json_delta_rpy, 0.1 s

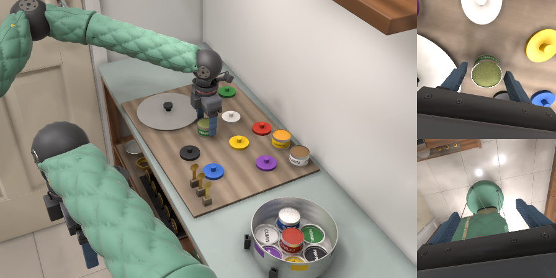R 348 -99 261, 0 0 -100, 0 -100 0, 110. L 826 349 45, 0 0 -100, -1 -100 0, 72. Base. Camera 283 -725 975, 35 69 -63, 89 -45 1

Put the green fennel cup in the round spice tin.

{"left": {"position": {"x": 0.0, "y": -0.4, "z": -0.1}, "grip": 0.30}}
